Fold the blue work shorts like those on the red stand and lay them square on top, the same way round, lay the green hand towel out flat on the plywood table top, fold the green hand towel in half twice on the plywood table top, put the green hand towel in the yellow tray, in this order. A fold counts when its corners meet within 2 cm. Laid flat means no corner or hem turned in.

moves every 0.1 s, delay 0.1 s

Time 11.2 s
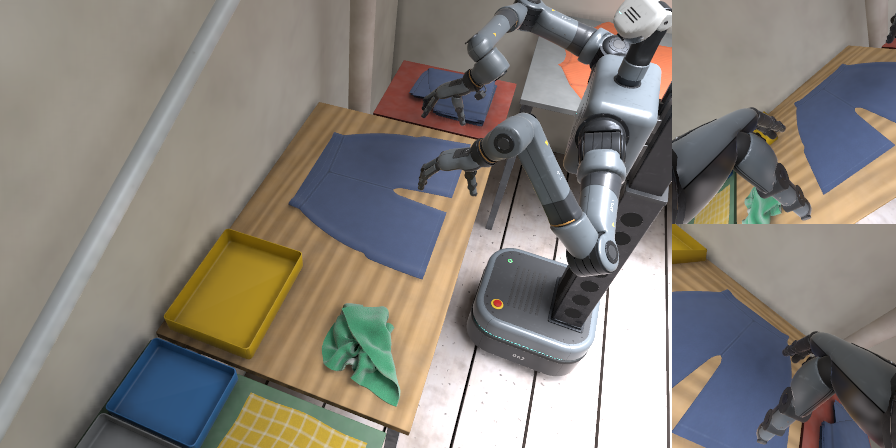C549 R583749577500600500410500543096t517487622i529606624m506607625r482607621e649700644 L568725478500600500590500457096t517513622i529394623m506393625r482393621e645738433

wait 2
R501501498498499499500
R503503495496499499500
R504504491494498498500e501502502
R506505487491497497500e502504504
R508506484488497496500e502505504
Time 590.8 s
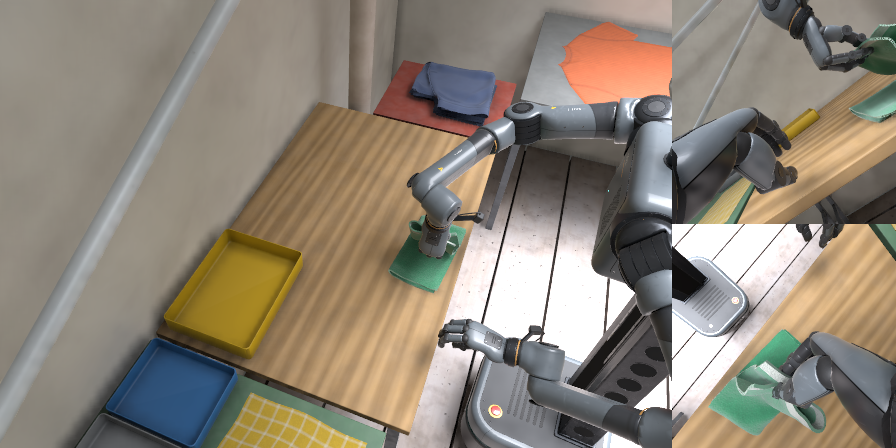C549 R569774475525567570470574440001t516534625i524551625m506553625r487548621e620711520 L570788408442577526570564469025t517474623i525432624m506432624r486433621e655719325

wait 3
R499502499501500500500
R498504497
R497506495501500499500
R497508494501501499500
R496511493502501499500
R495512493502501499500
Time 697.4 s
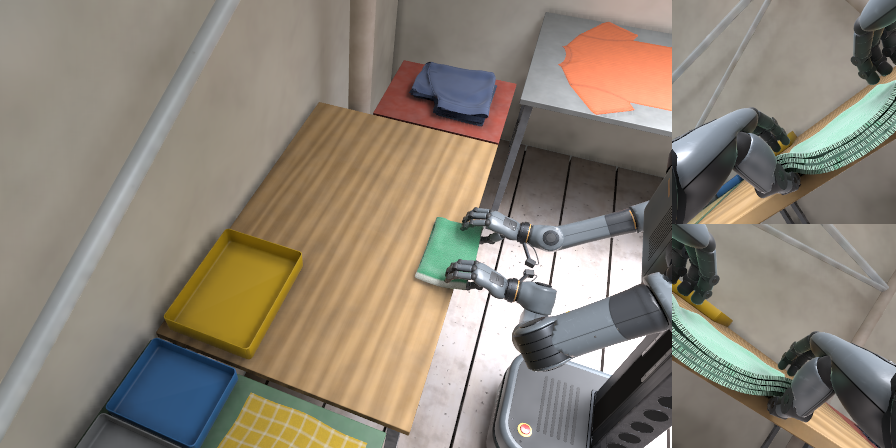C549 R600801503432567529438426526043t517516624i526576624m506577624r485577621e732761494 L585800461431567529561575474043t517483624i526423624m506423624r485423621e601735375

R502501499t500505500i500496500m500495500r500495500 L502501499500500499500t500494500i500504500m500505500r501506500
R503502498 L503503499
R504503498t500505500i500496500m500495500r500495500 L504504499i500504500r501506499
R504504499t500505500i500496500m500495500r500495500 L504504499t500496500i500504500m500504500r501506499
R503504499t500504500i500496500m500496500r500496500 L503504498t500496500m500504500r500506500
R503503499t500504500i500496500m500495500r500495500 L503504498t500496500i500504500m500504500
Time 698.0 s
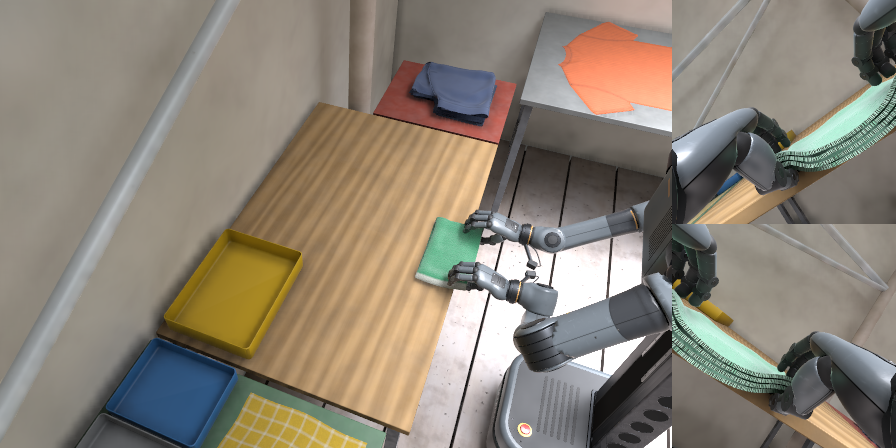C549 R602802502432567529438426526032t517522624i526571624m506571624r485571621e733761494 L586802461432567529562574474032t517477624i526428624m506429624r485431621e602736375

R503503499t500505500i500496500m500495500r500496500 L503503499t500495500i500503501m500504501r500505500
R502503499t500505500i500496500r500496500 L502502499i500504501m500504501r500505500
R501502499t500505500i500496500m500495500r500496500 L501502499t500496500i500505500m500505500r500505500
R501501499t500505500i500496500m500495500r500496500 Lt500495500i499507500m500506500r500505500
Rt500505500i500496500m500495500r500496500 Lt500495500i499507500m500506500r500505500
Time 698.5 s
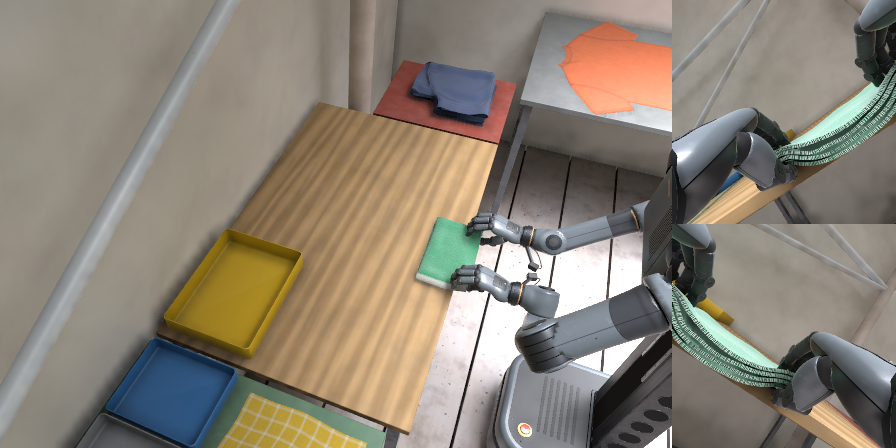C549 R603803502431567529439426526020t517529624i525565624m506564625r486564621e733761495 L587803460432567529562574474020t517471624i525434625m506435625r486439621e603737375

Rt500506499i500496500m500494499r500495500 L501500500t500495500i499506500m500506500r500505500
Rt500506499i500495500m500493499r500495500 Lt500494500i499508499m500507499r500505500
Rt500506500i499495500m500493499r500495500 Lt500494500i499508499m500508499r500506500
Ri499494500m500498499r500495500 Li499509499m500508499r501506500
Rt500501499i499493499r500495500 Lt500497499i500504499m500509499r501506500
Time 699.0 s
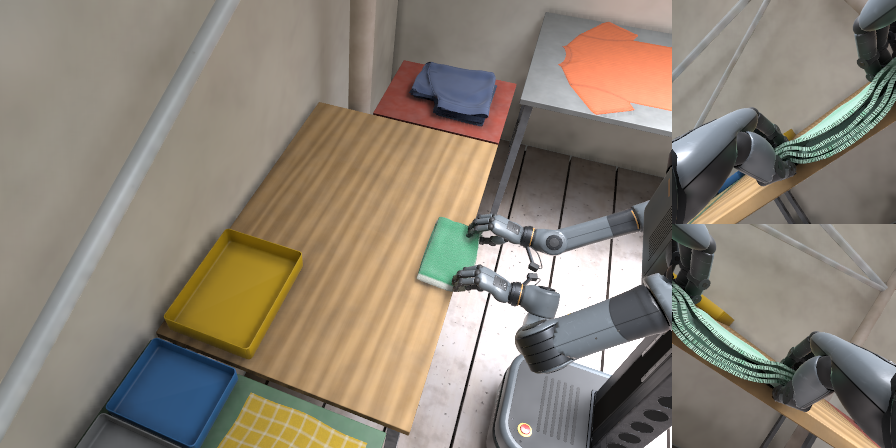C549 R603803501431567529439426526012t517533624i525561625m506560626r486558621e733761495 L588803460432567529562574474010t517468625i525440626m506441626r487447621e603737375

Ri499491499r501494500 Lt500488497i499509497m500506497r500504499
Rt501510498i499493498m500496499r500496499 Lt502476492i499515494m500509495
Rt502522494i499489496m500493498 Lt503466487i498520492m500511494
Rt504532488i499484493m500490496r500498499 Lt504466485i498522491m500513493
Rt504533486i498481492m500489495
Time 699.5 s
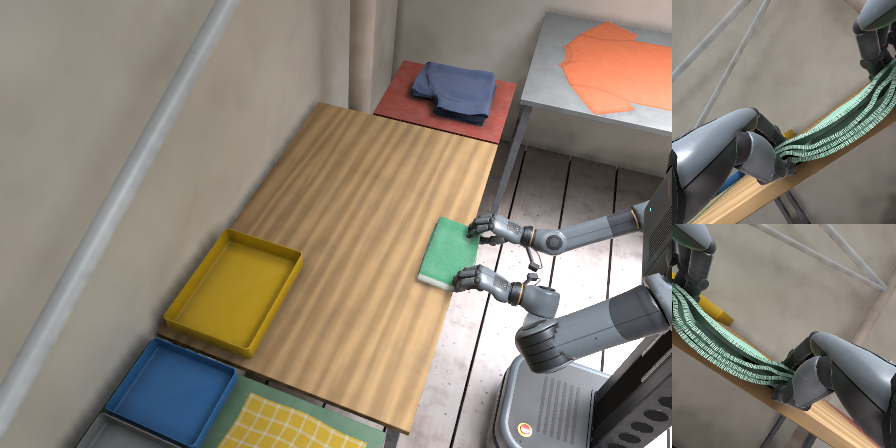C549 R603803501431567529439426526009t517533624i525559626m506560626r487554622e733761495 L588803460432567529562574474007t517466625i524442626m506443627r487451621e603737375

Rr500494497
hold
hold
R500499501r500496498 L499498500
R499495501500499499500 L499494500
R498491501 L498490501e494492499
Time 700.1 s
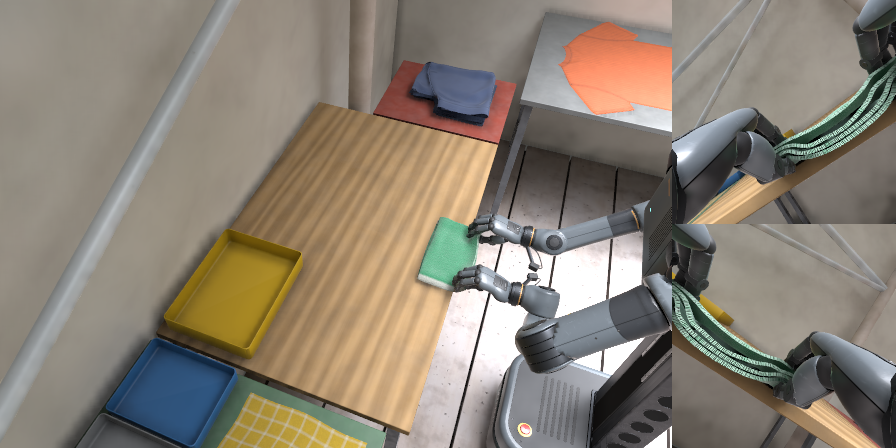C549 R603803501431567529439426526007t516536624i525559626m506559625r487554621e734761495 L588803460432567529562574474006t517465624i524441626m506443626r487451621e603737375

R497487502500500499500 L497487501499500499500m500512494
R496485502 L496484502
R496483502500500499500 L495482502500500499500
R494483502500500498500 L494483502500500499500
R492483503e498504478 L492483503500500499500
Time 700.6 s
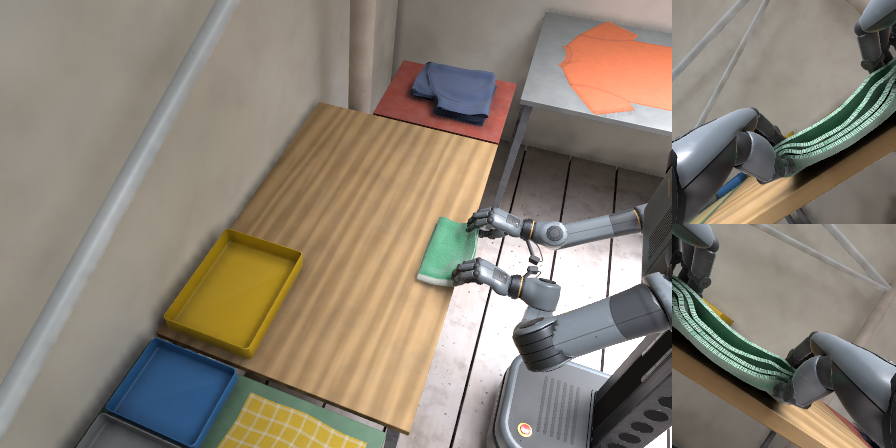C549 R602796502433568528437427526007t517536624i525559626m506559625r487554621e735761491 L586796461433568528563573473006t517465624i524442626m506443626r487451621e599733374

R491484503499500499500e495504477 L491484504499500499500
R491485504e493504480 L491485504
R491485504500501499500e492504484 L490485504500500499500
R490485504500501499500e490504488 L490485504500500498500
R489485504499500499500e489503492 L490485504
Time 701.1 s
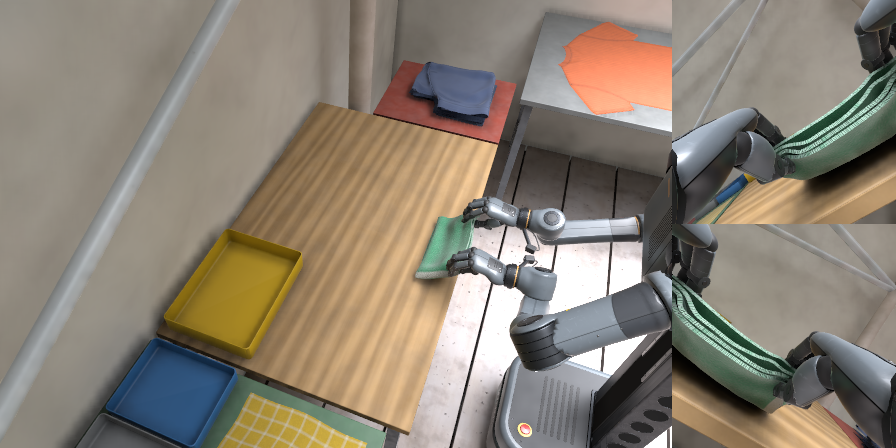C549 R597788504435570528435429527007t517536624i525559626m506559625r487554621e732763480 L581788463434570528564571473006t517465624i524442626m506443626r487451621e596727372

R489485504499500499500e489503498 L489486504499500499500
R489486504500500498500e489503510 L489486505499500498500
R488486505500500498500e489503520 L488486505
R488486505499500498500e488502521 L488486505499500498500
R489487504499501498500 L489486504
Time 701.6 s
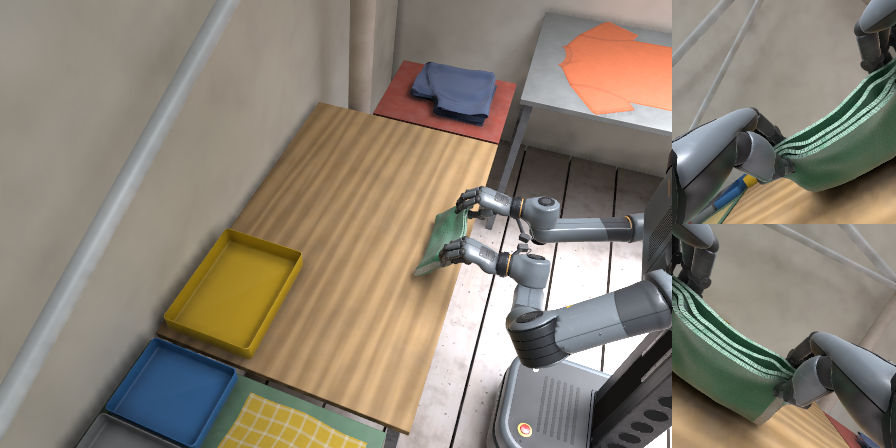C549 R591780507436572527433431527007t517536624i525559626m506559625r487554621e726765483 L575780465436572527567569472006t517465624i524442626m506443626r487451621e594721371

R491485503500501498500e489501509 L491485504500500498500e495487499
R492484502500500498500e490501509 L492484503500500498500
R493483503 L493483503
R494483503499500499500 L494483502499500499500
R494482502499500499500 L494482502499500499500
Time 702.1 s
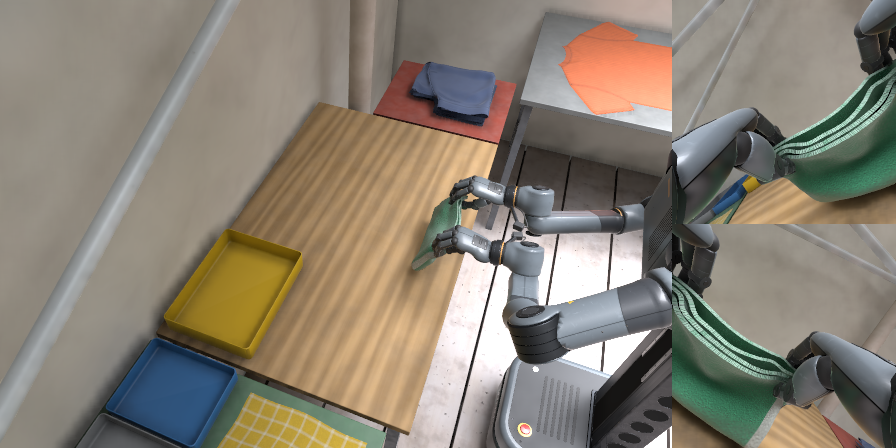C549 R586773509439575526431434529007t517536624i525559626m506559625r487554621e720765490 L570772467439575526569566471006t517465624i524442626m506443626r487451621e591715370

R494482502500500499500 L494482502499500499500
R495482502500500498500 L495483502500500499500
R496482501 L496482502500500499500e497488499
R496482501500500499500 L497482502499500499500
R497482502500500499500 L497482501499500499500
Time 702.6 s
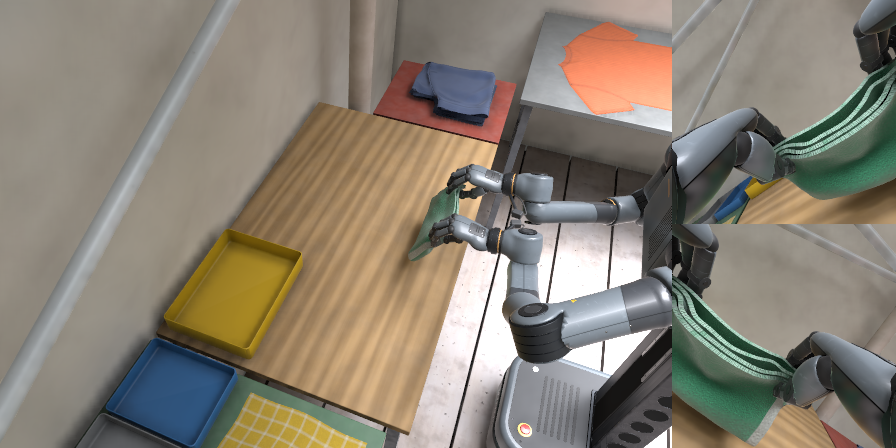C549 R583763510441577525429436529007t517536624i525559626m506559625r487553621e715765496 L567763469440576525570565470006t517465624i524442626m506443626r487451621e590710368

R498483501 L498483501500500499500
R499485500500500499500 L499485500500500499500
R499488500 L499488500
R500491500 L500491500500500499500
R500495500 L500496500
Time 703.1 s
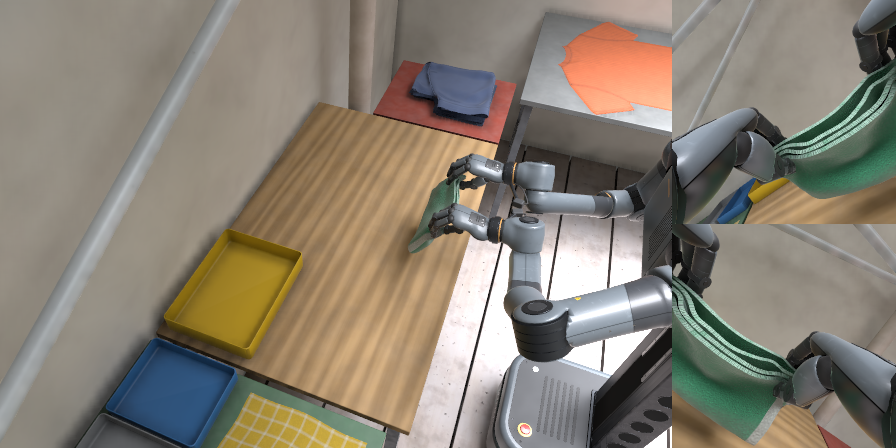C549 R582755510442578525428437529007t517536624i525559626m506559625r487553621e710764500 L566755469442578525571563469006t517465624i524442626m506443626r487451621e589705366

L500499500
hold
hold
hold
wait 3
B502500504
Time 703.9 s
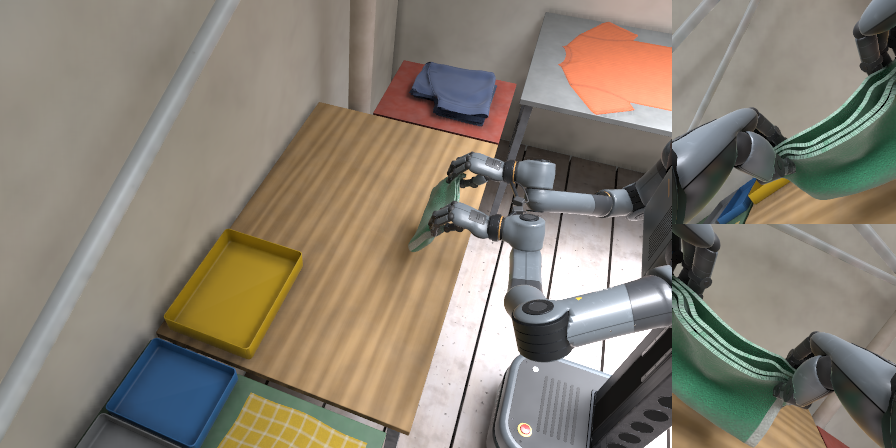C549 R582754510442578525428437529007t517536624i525559626m506559625r487553621e710764500 L566754469442578525572563469006t517465624i524442626m506443626r487451621e589705366

B506500514
B512500527
L498501499 B519501541
R497501499 L497501498 B524501552
R497501498 B528501560
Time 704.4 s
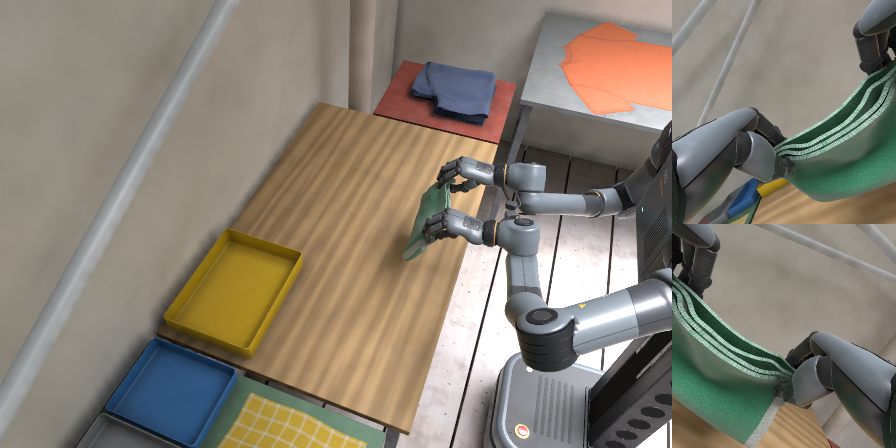C549 R571754503440577520426437524006t517536624i525559626m506559625r487553621e699764502 L559753461440578520574563475006t517465624i524442626m506443626r487451621e589705360

B532502566
L501500499500499500500 B534502572
L500500499 B535502575
B534502573
R500499499 B533502572
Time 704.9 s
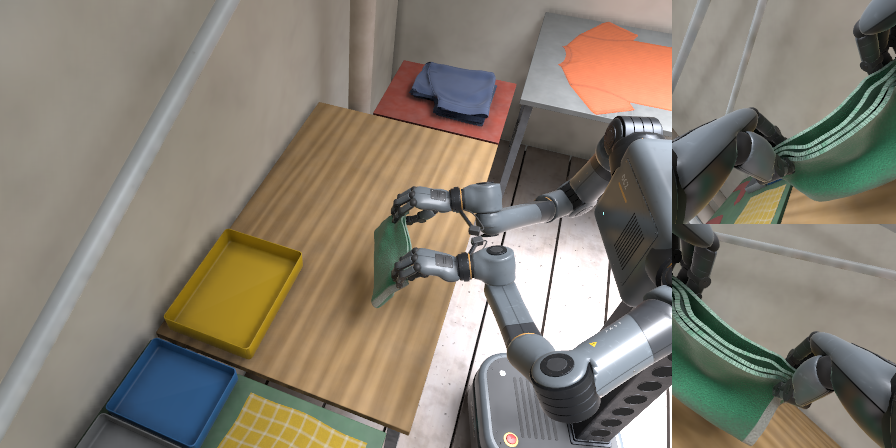C549 R538754471437578505422437504006t517536624i525559626m506559625r487553621e662764503 L537754427438578504578563495006t516465624i524442626m506443626r487451621e592705338

B530502566
B527502557
B522501547
B516501534
R502499502 L501499502 B510501522
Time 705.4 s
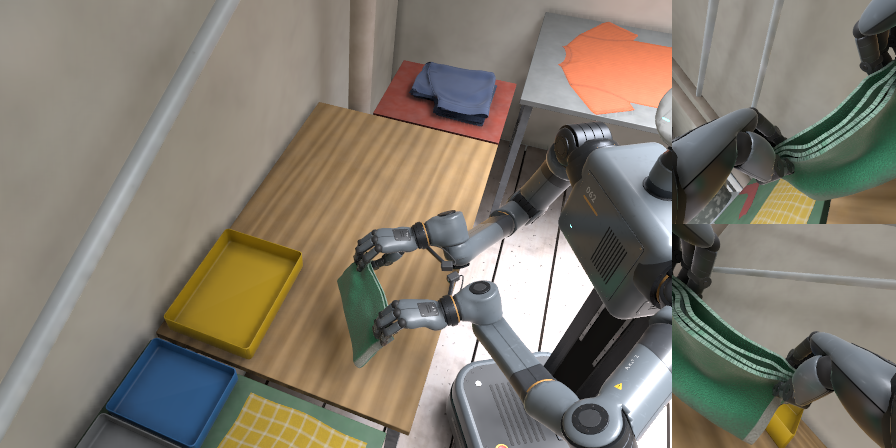C549 R515754436438578490423437486006t518536624i525559626m506558625r487553621e629764496 L525754393438578489577562513006t515465624i524442626m506443626r487450622e600705319

R502499503 B505500509
R502499503 L502498503e498497501 B507500493
L501499502 B515500477
R498501502 B525499460
L495503501 B535499445
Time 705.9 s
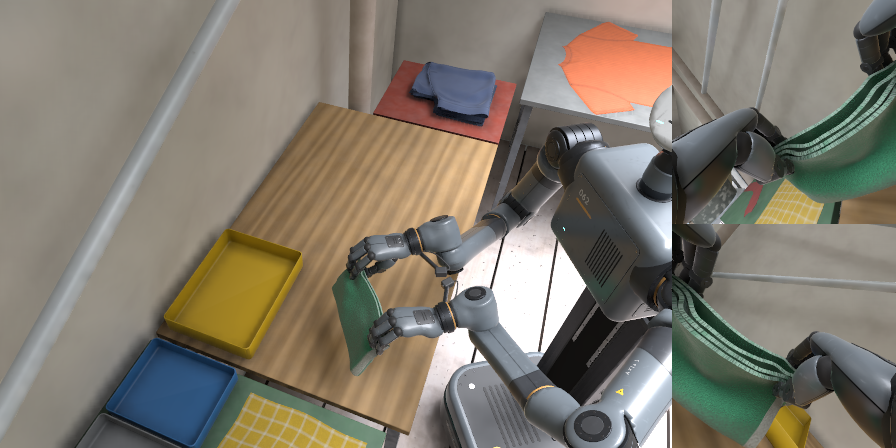C549 R511753433438577489424437485006t518536624i525559626m506558625r487553621e623764495 L521753391438578488576563514006t515465624i524442626m506443626r487450622e595704317

R496503502499500499500 B542498434
R498501502 L497501502500501500500 B546497429
L500500502 B546497426
B544497431
B540497438
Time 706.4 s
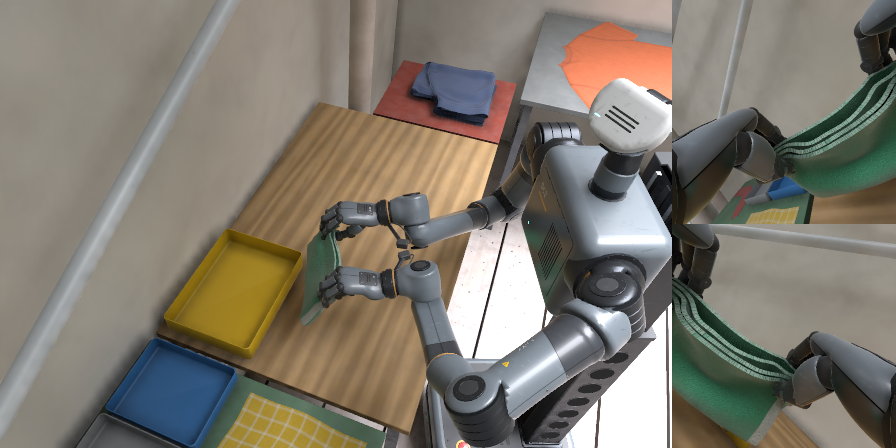C549 R494754466437578503422437504006t517536624i525559626m506558625r487553621e618764500 L493754422437578504578563496006t516465624i524442626m506443626r487450621e550704333

B533498450
Ri498480492 B523499466
R502498498 L503498498 B512499483
L504497497
hold
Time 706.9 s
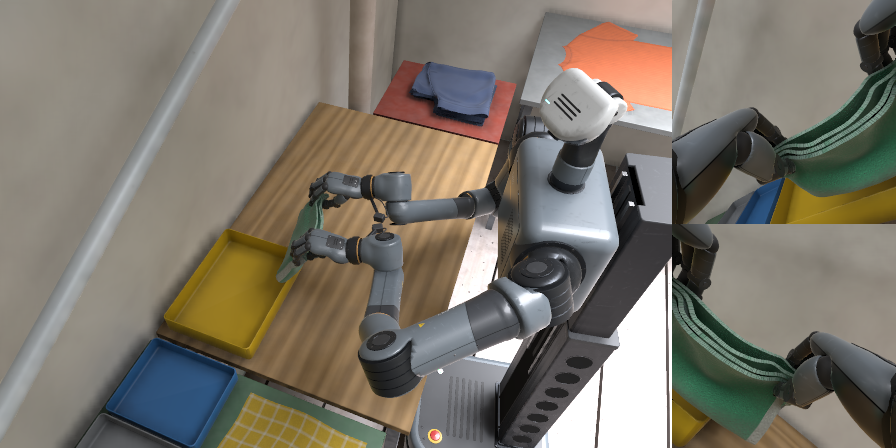C549 R487754491439578513424438516006t517536624i525559626m506559625r487553621e616764504 L479754448439578513576562483006t517465624i524442626m506443626r487451621e522704351

L502499498
hold
hold
hold
R501499499
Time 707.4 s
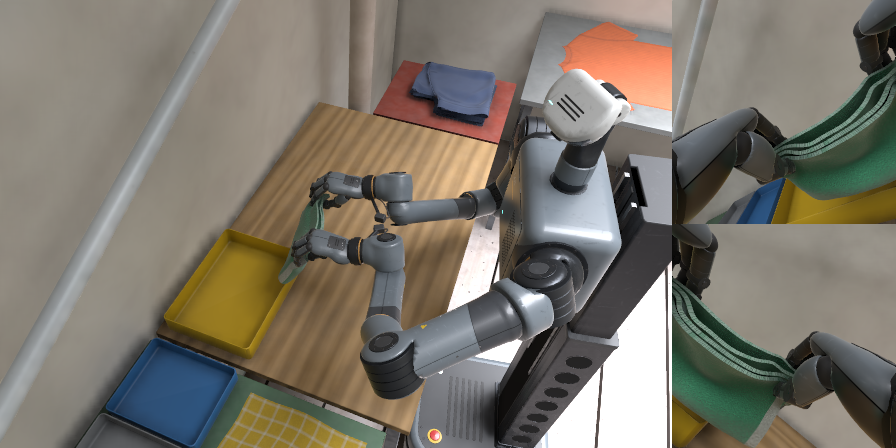C549 R488754490439578513424437516006t517536624i525559626m506559625r487553621e616764504 L480754447439578513576563483006t517465624i524442626m506443626r487451621e522704350

hold
hold
B500500500
hold
hold
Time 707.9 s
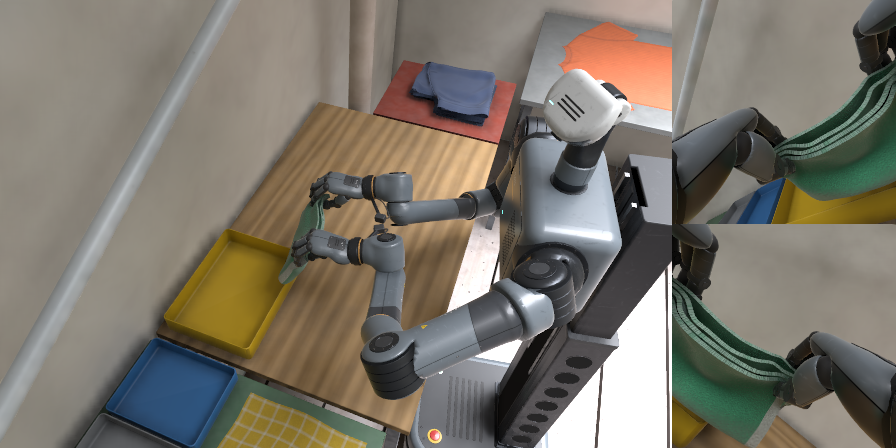C549 R488754490439578513424437516006t517536624i525559626m506559625r487553621e616764504 L480754447439578513576563483006t517465624i524442626m506443626r487451621e522704350

hold
hold
hold
hold
hold
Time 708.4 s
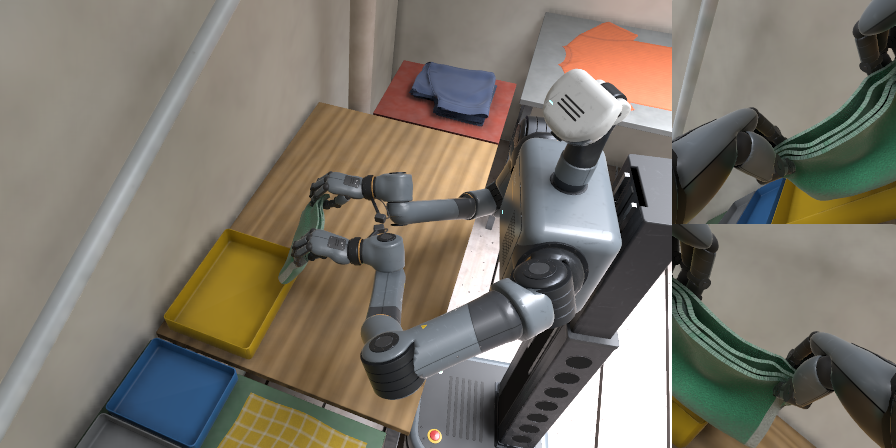C549 R488754490439578513424437516006t517536624i525559626m506559625r487553621e616764504 L480754447439578513576563483006t517465624i524442626m506443626r487451621e522704350

hold
hold
hold
R496500499 L495500499
R490500499 L490500499
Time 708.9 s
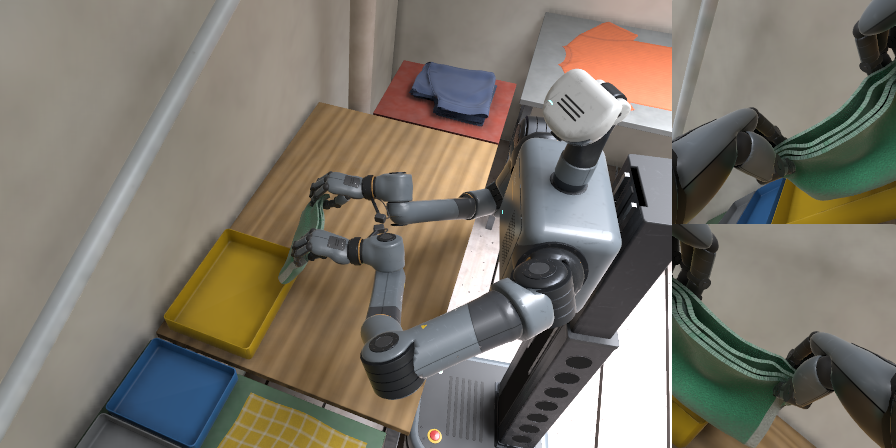C549 R488754490439578513424437516006t517536624i525559626m506559625r487553621e616764504 L480754447439578513576563483006t517465624i524442626m506443626r487451621e522704350

R484500498 L484500498
R479500497 L478499496
R475499495 L474499496e500494497
R473499495 L473499495e499492499
R473499495 L472499495
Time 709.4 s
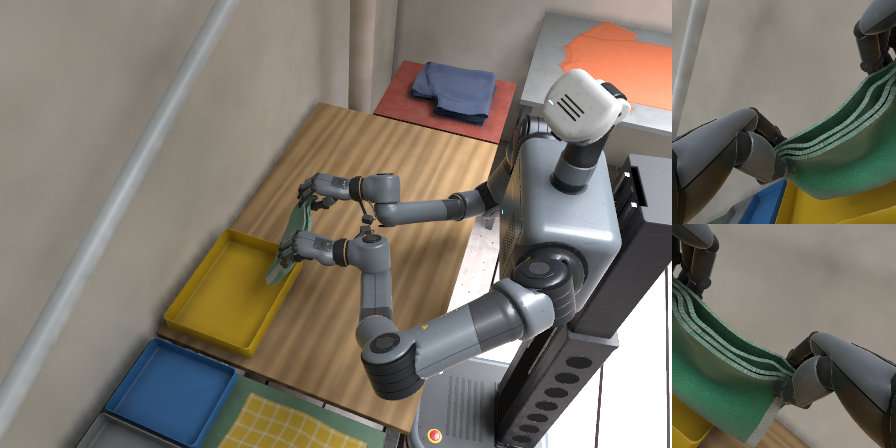C549 R478754489439578513424437516006t517536624i525559626m506559625r487553621e606764502 L471754446439578513576563483006t517465624i524442626m506443626r487451621e522703349

R473500495 L472499495
R472500495 L472500495
R472500494e474493496 L473500494
R472500493e473489505 L473500494
R473500494e473488506 L472499494
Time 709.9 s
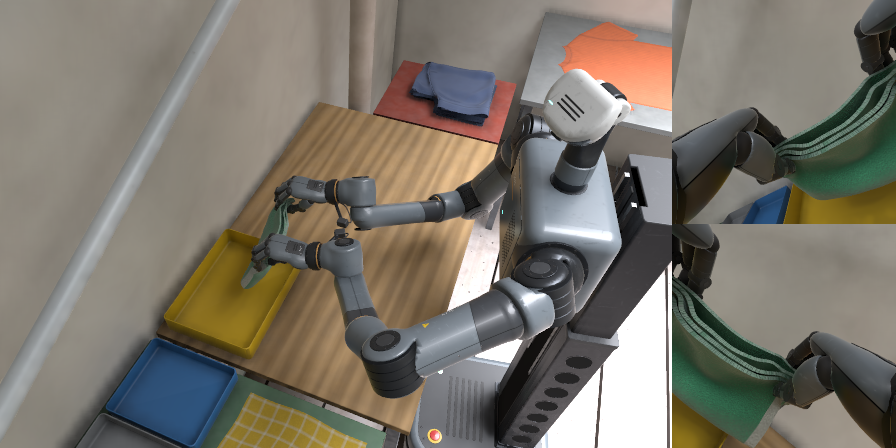C549 R463754486439578513424437516006t517536624i525559626m506559625r487553621e592761500 L455754443439578513576563483006t517465624i524442626m506443626r487451621e522701349

R473499495e475489499 L472500494
R473500493e475489495 L473500493
R473501491e474486501 L474500492
R473502491e475485501 L474501491
R473502492e476484498 L474502491
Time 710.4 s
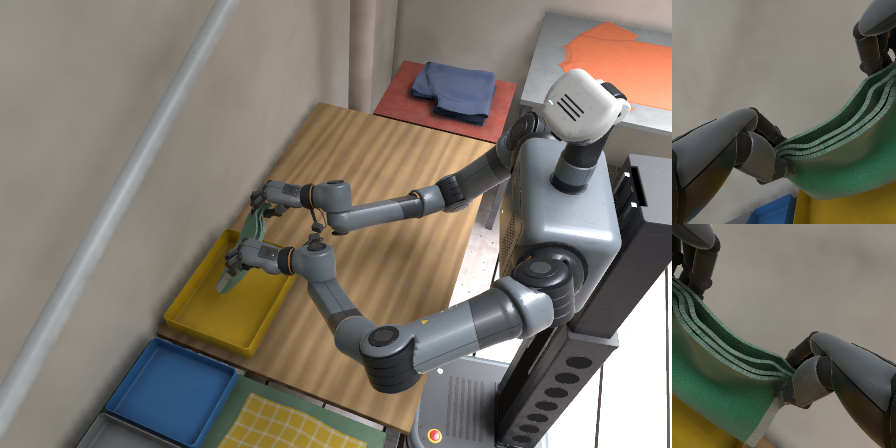C549 R448755483439578513424437516006t517536624i525559626m506559625r487553621e578755501 L440755440439578513576563483006t517465624i524442626m506443626r487451621e521701351

R474503491e476482499 L474503491
R474504491e477483496 L474504491
R474506491e477482494 L475505491500499500500
R475509491e478480495 L475508493
R476511496e479479496 L476512495
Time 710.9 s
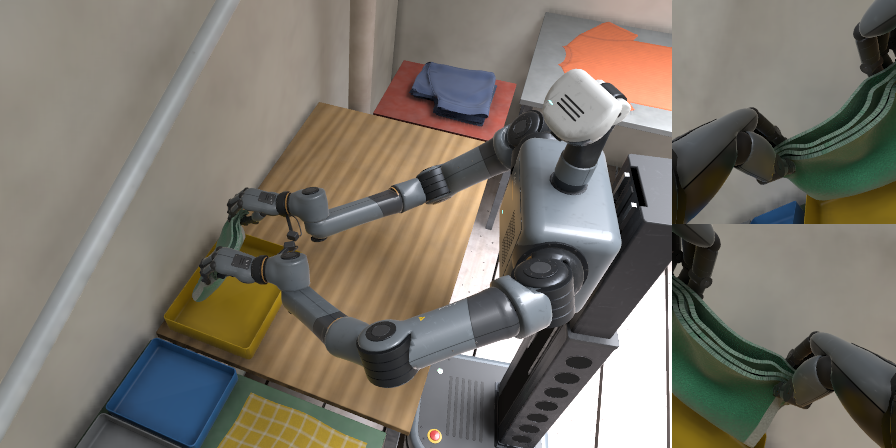C549 R433757479439578513424437516006t517536624i525559626m506559625r487553621e564745499 L426757436439578513576563484006t517465624i524442626m506443626r487451621e520703355

R481517501e485483496 L482518500
R487522503 L488523503
R493525503499499500500 L493524503
R496522502 L495521502
R498518501 L497517501
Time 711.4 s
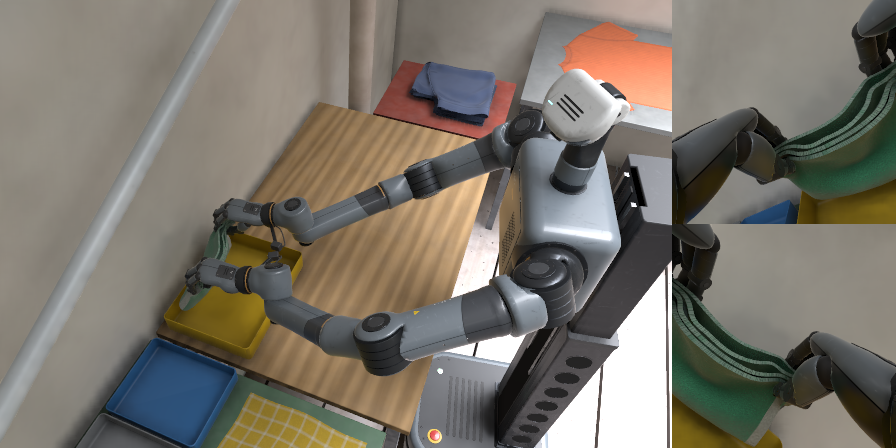C549 R424767479439578513424437516006t517536624i525559626m506559625r487553621e557737495 L416767436439578513576563484006t517465624i524442626m506443626r487451621e520711364

R499512500 L499512500e500506508
R500506500 L500507500
hold
hold
hold
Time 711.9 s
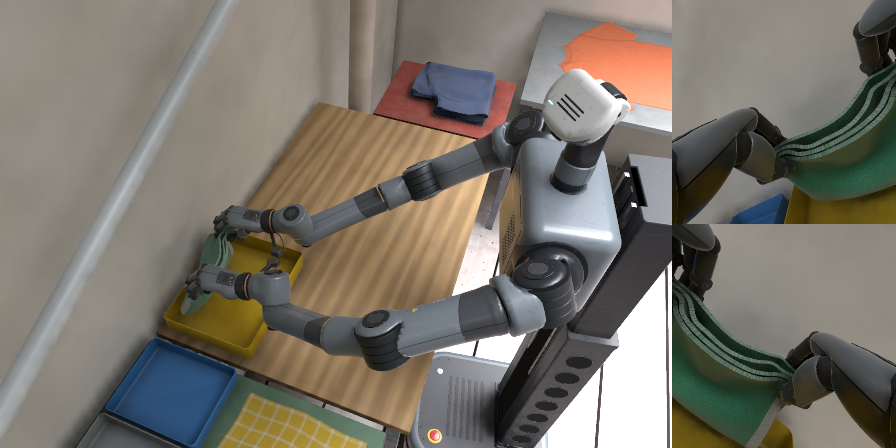C549 R423773479439578512424437516006t517536624i525559626m506559625r487553621e555736493 L415773436439578513576563484006t517465624i524442626m506443626r487451621e520714367

R500500500
hold
hold
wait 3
R501501500 L501501499
R502503500 L501502499
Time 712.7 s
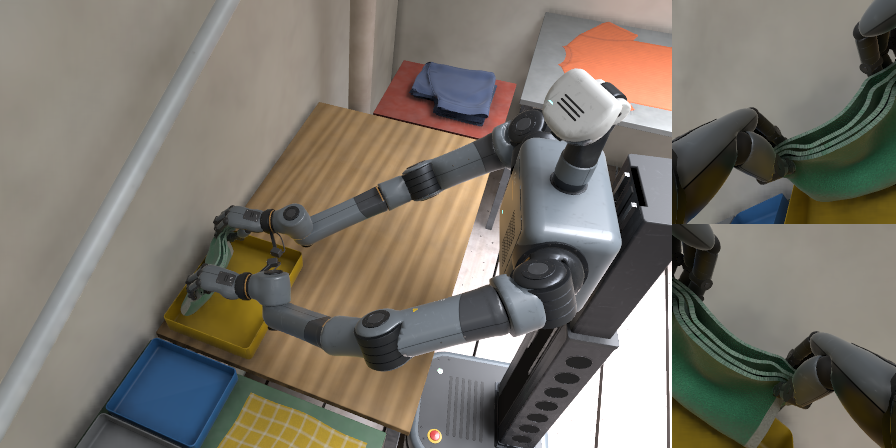C549 R423773479439578512424437516006t517536624i525559626m506559625r487553621e555736493 L415773436439578513576563484006t517465624i524442626m506443626r487451621e520714367

R503504499501501500500 L502504499
R503505499 L503505499500501500500
R505506498500501501500 L504506498
R506506498500501500500 L504505497500501500500
R507505498500502500500 L505505498500502500500
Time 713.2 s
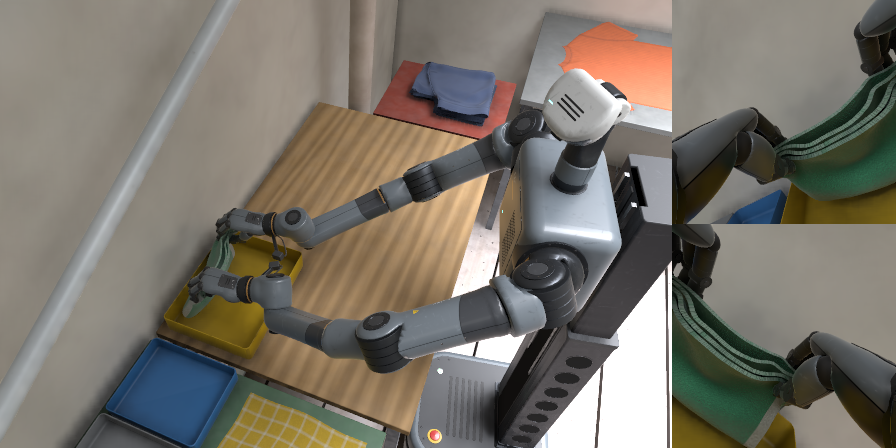C549 R424775479438578514424437517006t517536624i525559626m506559625r487553621e556738493 L417775435439578513576563483006t517465624i524442626m506443626r487451621e521715366

R508504498500502500500 L505504498500502500500
R508504497500502500500 L505504498500502500500
R507504498 L505504498500502500500
R507505497500502499500 L505504498500502499500
R507504497 L504504498
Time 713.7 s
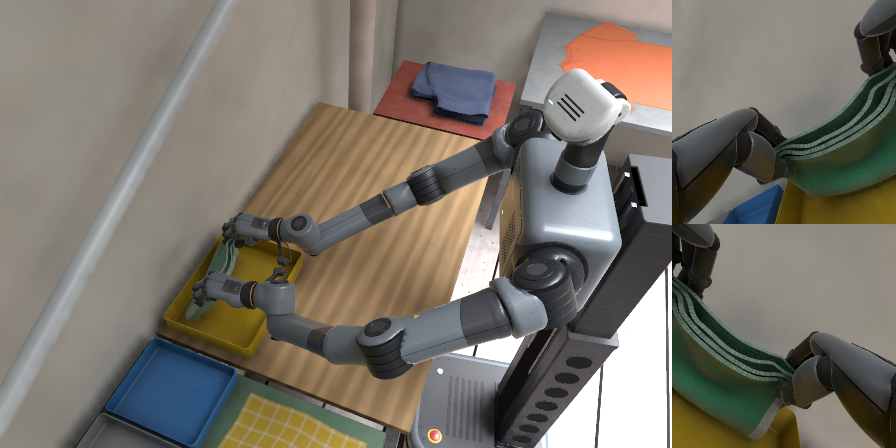C549 R428778477439578515425437519006t517536624i525559626m506559625r487553621e559741493 L419778434439578515575563481006t517465624i524442626m506443626r487451621e521716364

R507505497500502500500 L504505498500502500500
R507506498 L505506498500502500500
R507505497500501500500 L505506498
R507505497500501499500 L505505498500501499500
R506506498 L504505498500502500500
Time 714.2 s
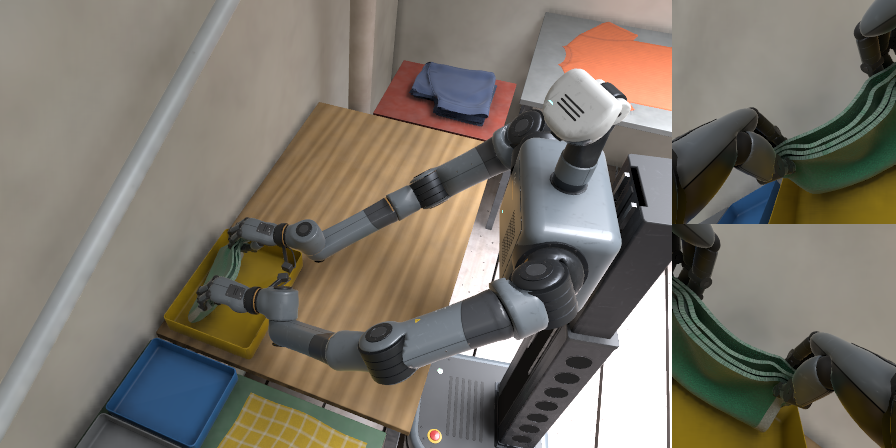C549 R432781476440578517425438521006t517536624i525559626m506559625r487553621e561743493 L422781433440578517575562479006t517465624i524442626m506443626r487451621e522717362

R505505498500501500500 L503505498
R504504498500501500500 L502504498500501500500
R503503499500501500500 L502502499
hold
hold
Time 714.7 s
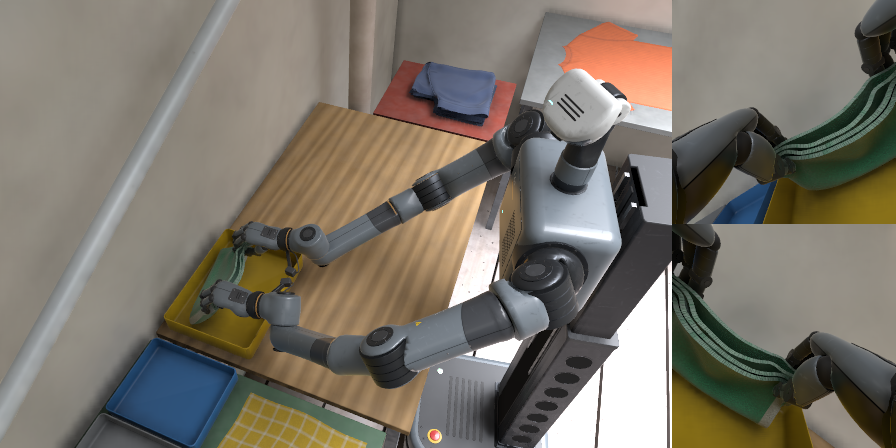C549 R434783475441579518425438523006t517536624i525559626m506559625r487553621e563745492 L423783432441578518575562477006t517465624i524442626m506443626r487451621e523718361

L500500500
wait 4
L501500500
R502501499 L502501499
R503502499 L502503499500501499500
R504503499499501499500 L502503499
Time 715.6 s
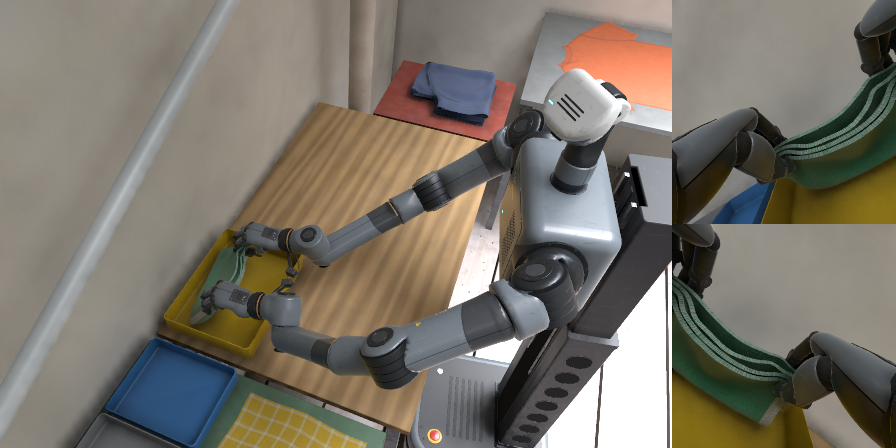C549 R435784475441579518425438523006t517536624i525559626m506559625r487553621e563745492 L424784432441579518575562477006t517465624i524442626m506443626r487451621e523718360

R504503499 L503503499499501499500e499497499
R504503498500501499500 L504504499e499497499
R504503498 L503503499
R505504498 L503504499500501499500
R505504498499501499500 L503504499
